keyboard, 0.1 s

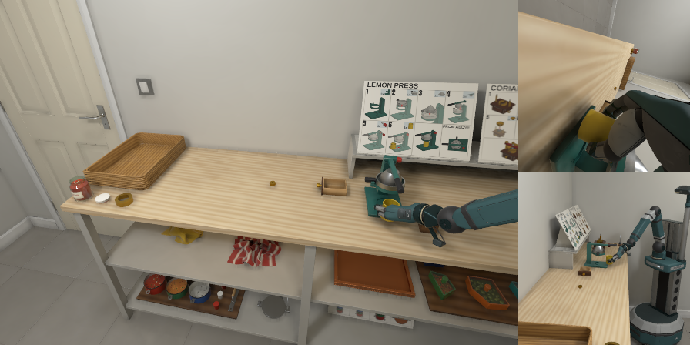R 449 672 798, 17 50 85, -98 3 18, 46, tips 15 17 124, 21 79 125, 4 78 125. Base. Camera 725, -2 53 85, 100 3 0

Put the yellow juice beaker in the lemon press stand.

> d2 f1 w12 e1 x15
